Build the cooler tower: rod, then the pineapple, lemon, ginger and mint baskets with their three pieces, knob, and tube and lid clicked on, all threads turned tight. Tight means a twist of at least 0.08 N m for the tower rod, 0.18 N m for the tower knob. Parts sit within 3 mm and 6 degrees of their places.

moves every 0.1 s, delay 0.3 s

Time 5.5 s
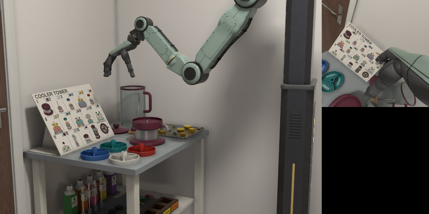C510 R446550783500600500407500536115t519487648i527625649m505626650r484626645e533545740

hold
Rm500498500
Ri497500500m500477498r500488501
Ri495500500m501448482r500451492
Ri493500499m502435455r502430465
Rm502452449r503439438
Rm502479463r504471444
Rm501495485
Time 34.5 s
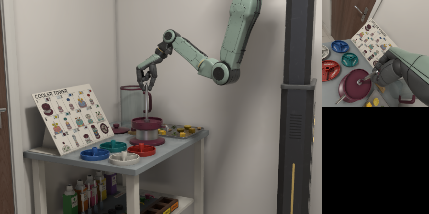C510 R478566779501600499402501518001t518541648i522569650m508553581r487548573e564544727

R500500499501535499500
R500500499501535500500m500501498r500501498
R500500500500536500500
R500500499500537499500t505511497r499502499
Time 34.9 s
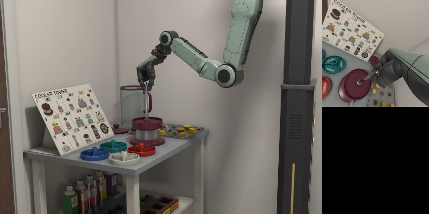C510 R478566780501600499426501567001t518541648i522569650m508553577r487550569e567546719

R499500499500537498500
R499500499500539499500
R499500499500541499500
R499499499500539498500
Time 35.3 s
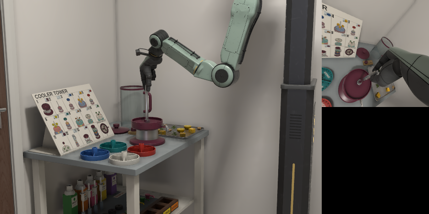C510 R479566779500600500473500596001t519541648i522569650m508554576r486551567e563545718

R499499499500524498500
R499499500500508499500
hold
hold
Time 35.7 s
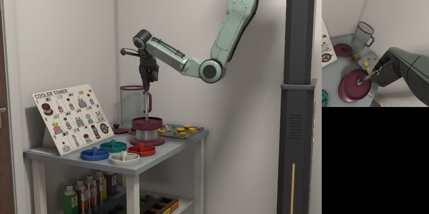C510 R479566779500600500530500596001t519541648i522569650m508554576r486552567e550541720

R499500500499498499500t503509498i501493498
R499500500499494500500t501503499i501497499
R499500500500480500500t500499500i500501500
R499500500500465500500
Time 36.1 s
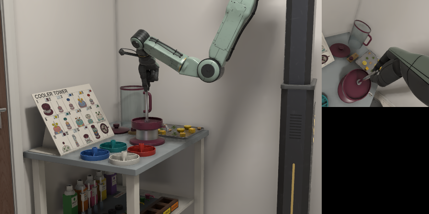C510 R479566779500600500532500595001t519541648i522569650m508554576r486552567e548540720

R500499500499460500500t500499500
R501500500499461501500t500499500i500501500
R500500500500462501500t500497500i500503500
R500500500500463501500t500497500i499504500
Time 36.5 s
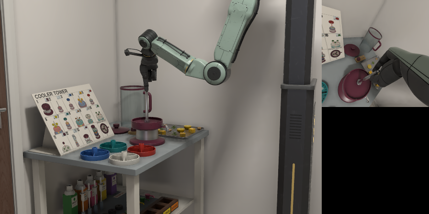C510 R478566779501600499495501600004t519540649i521571651m508554576r486552567e554543719

R500501500500464501500m500500501r500500501
R500501500500465501500t501500500m500501504r500498505
R501500500499465500500m500499508r501496508
R500500500499465500500m500496507r501497508
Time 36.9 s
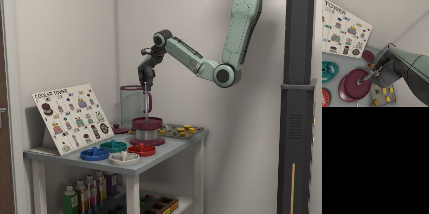C510 R478566779501600500440501580008t519537649i521574651m508554576r486552567e565546718

R500501500499464501500m500499507r500499507
R500501500499463501500m500500506r500500505
R500500500499462500500
R500500500499461500500
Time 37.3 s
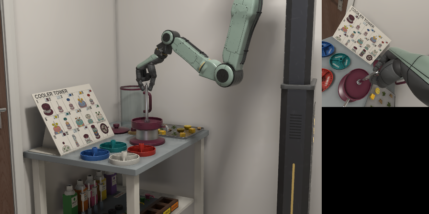C510 R478566779501600500407501538007t519537649i521575651m508552584r487548575e567546721

R500500500499459500500m500500501
R500500500499457500500
R500499501499468500500
R500499500499486499500
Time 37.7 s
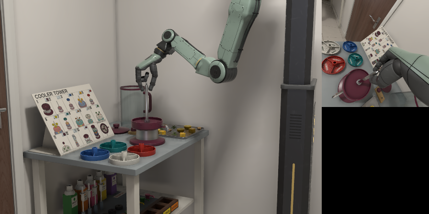C510 R478566779500600501402500479007t519537649i521575651m508552589r487548579e562543731

hold
hold
hold
hold
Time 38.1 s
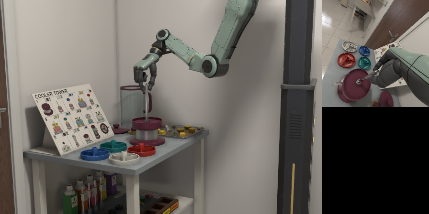C510 R478566779500600500417500444007t519537649i521575651m508552589r487548579e555537740

R500501501500502500500t500502500i501496500
R500501500500503500500t500505500i501493500
R500500499500503500500
R500499500500503500500t500504500i501493499
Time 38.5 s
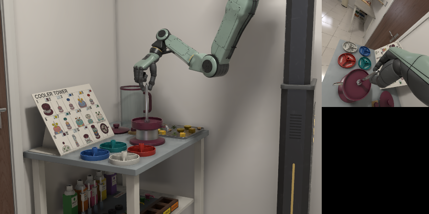C510 R478566779500600500417500445007t519537649i521575651m508552589r487548579e554537741

R500500500500504500500t500502499i500496498
R500500500500504500500t501506498i501492497m500500498r500500498
R500500500500503500500t501511497i502488496m500500496r500500496
R500499500500506500500t502512496
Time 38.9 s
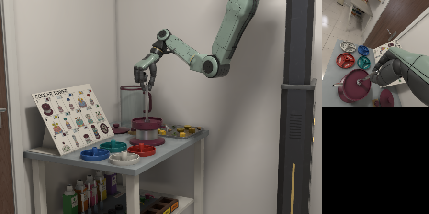C510 R478566779500600500414500449002t519540649i522570651m508552589r487548579e555538740

R501499500500520500500m500500496r500500496
R501500500500535500500m500500496r500500497
R501499500501541500500t502511497m500500496r500500497
R501499499501540500500m500500496r500501497
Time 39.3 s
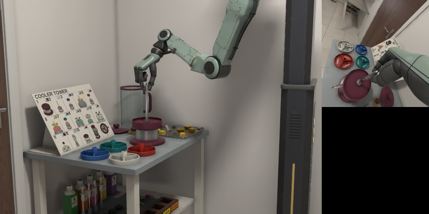C510 R478566779501600500409500459001t519541648i522569650m508552585r487549576e556539738

R500500499501538500500
R500500500500536500500i502488496m500500496r500501497
R501499500500536500500
R501500499501536499500m500501497r500501497
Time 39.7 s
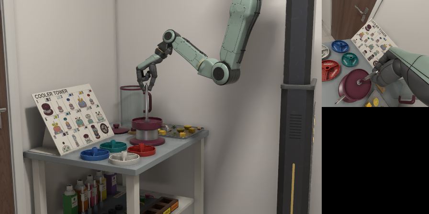C510 R478566779501600499402501518001t518541648i522569650m508553581r487549572e564544727

R500500499501535499500
R500500499501535499500
R500500499501535499500t503511497i501489496m500501499r500501499
R500500499500536499500
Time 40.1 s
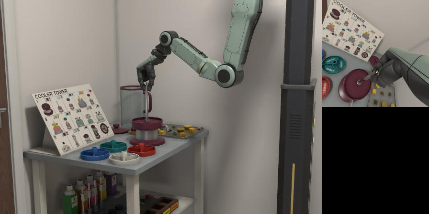C510 R478566780500600499426501567001t519541648i522568650m508553577r487550568e567546719

R500500499500538499500
R500500499500539499500
R499500499500541499500
R499500499500540499500
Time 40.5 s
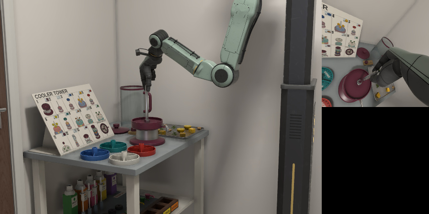C510 R479566780500600499473501596001t519541648i522568650m508554576r486551567e563545718

R499499499500525498500
hold
hold
Rt505511497
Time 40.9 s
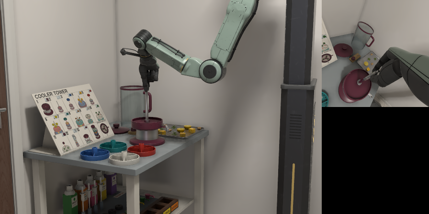C510 R479566779499600500530500595001t518541648i522568650m508555576r486551567e550541720

Rt503508498i501492498
R499500499500498500500t501503499i501497499
R499500499500494500500t499500500i500500499
R500500500499480500500t500499500i500500499
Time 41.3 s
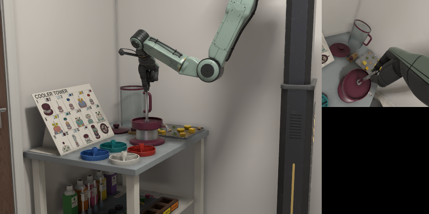C510 R479566779501600500533500595001t519541648i522569650m508555576r486551567e547540721

R500500500499465500500t500499500i500500499
R501500500500460501500t500498500i500501500
R501500500500461501500t500497500i500502500
R500500500500462501500t500497500i500503500
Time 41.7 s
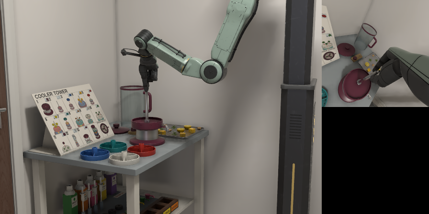C510 R478566779501600499511501599004t518540648i521571650m508555576r486551567e551541720

R500500500500463501500
R500500500500464501500t501500500i499503500m500500502r500499503
R500500500500465501500m500498508r500498507
R500501500500465500500m500499505r500498509
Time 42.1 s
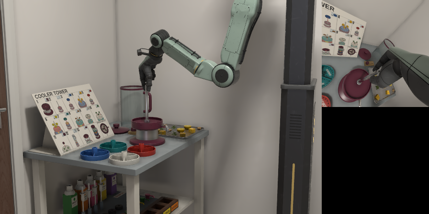C510 R478566779501600500453501588008t518537648i521573650m508554576r486551567e563545718

R500500500499465500500m500499508r500498508
R500500500499465501500m499501505r500499505
R500501501499464501500r500500503
R500500501499462500500m500500503r500500502
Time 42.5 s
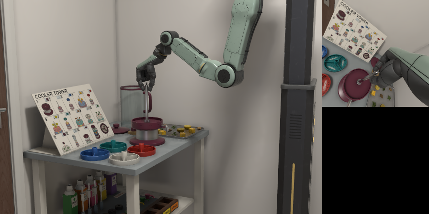C510 R478566779501600500414501550008t519537648i521576650m508553582r487549575e567546720

R500500500499461500500m500500502
R500500500499459500500m500500502
R500500500499457500500m500500502
R500500500499468500500
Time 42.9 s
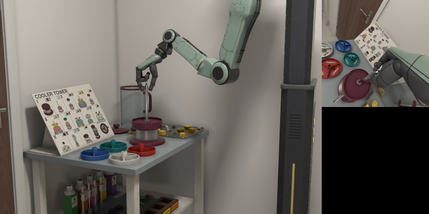C510 R478566779500600500400500495008t519537648i521576650m508553587r487548579e564544728

R500500500499486499500m500499501
hold
hold
hold
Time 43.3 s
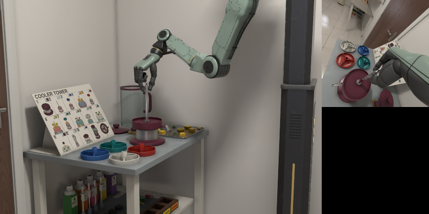C510 R478566779500600500416500446008t519537648i521576650m508553589r487548580e556538739

R500500500500500500500
Rt500501500i500499500
R500500500500502500500t500504500i500496500
R500500500500503500500
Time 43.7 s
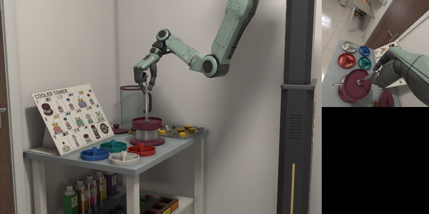C510 R478566779500600500416500445008t519537648i521576650m508552590r487548580e555538740

R500500500500503500500t500504500i500495500
R500499500500503500500t500501500i500495500
R500500500500504500500t501499500i501495500
R500500500500504500500t501503499i501497499
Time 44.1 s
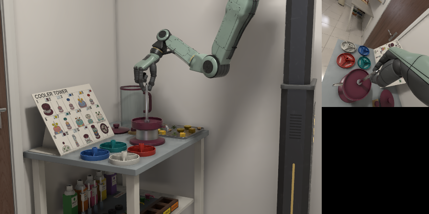C510 R478566779500600500415500448003t519540649i521572650m508552589r487548580e555538740

R500500500500503500500t501508498i501494498m500500497r500500497
R501500500500507500500t501513496i501491496m500500496r500500496
R501500500500522500500t501512497
R500500500500536500500i502489496m500500496r500500497
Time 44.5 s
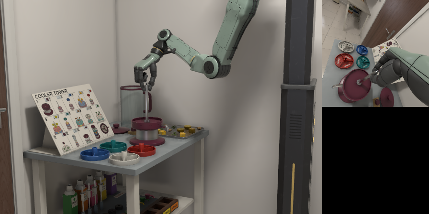C510 R478566779500600500412500453002t519540649i522570650m508552589r487548580e556539739

R500500499501540500500t502511497m500500496r500500497
R500500499501539500500m500500496r500500497
R500500500501538500500m500500496r500501497
R500500500501536500500t504511497m500500496r500501497
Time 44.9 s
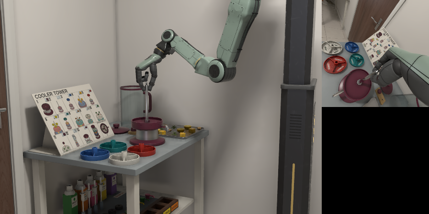C510 R478566779501600499400500490000t518542648i522569650m508552584r487548575e561542732

R500499500501535500500
R500499500500535500500i501490497m500500497r500501497
R500500499500535500500
R500500499501535499500t504511497m500501498r500501498
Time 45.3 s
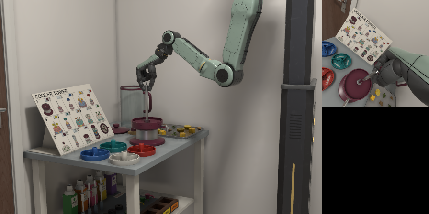C510 R478566779500600499411501546000t518542648i522569650m508553579r487549571e567546722

R500500500501535499500
R500500500500536499500m500501499r500502499
R500500499500537499500
R499500499500539499500
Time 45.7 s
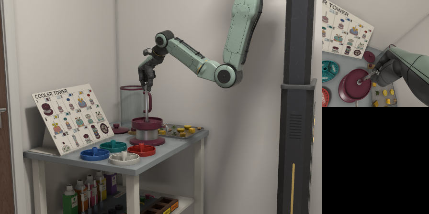C510 R479566779500600500448500586000t518542648i522569650m508553577r487550568e566546718

R499500500500541499500
R499500500500538499500
R499500499500522499500
R499499500499507499500
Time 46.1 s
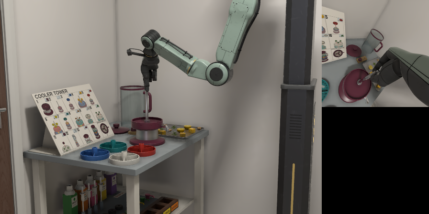C510 R479566779499600500505500600001t518542648i522569650m508554576r487552568e557544718

R500499500499501499500
hold
Rt504508498i501493498
R499500500500498499500t501502499i500498499
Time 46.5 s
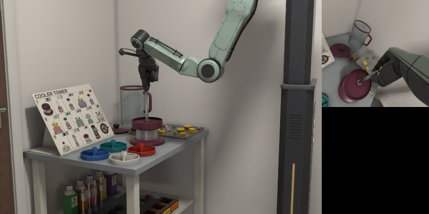C510 R479566779500600500533500594001t518542648i522569650m508554576r487552568e548540720

R500500500500493500500t500499500i500501500
R500500500499478500500
R500500500499464500500t500499500
R501500500500460500500t500499500i500501500
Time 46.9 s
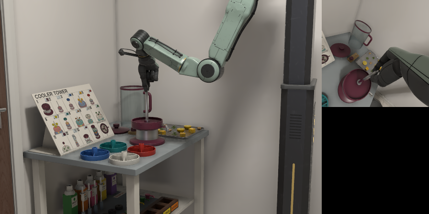C510 R479566779501600500530500595002t518541648i521570650m508554576r487552568e548540720

R501500500500461501500t500497500i500503500
R500500500500462501500t500497500
R500500500500463501500t500498500i499503500m500500502r500499502
R500501500500464501500t501500500m500498505r500497507
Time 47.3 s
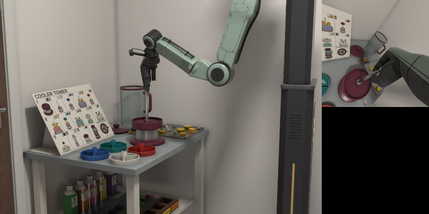C510 R479566779501600500478501598004t518539648i521572650m508554576r487552568e558544718

R500500500499464501500t501500500m500499505r500497508
R500500500499465500500m500499508r500498508
R500500501500465501500t501500500r500499505
R500501501499465501500m500501505r500500504
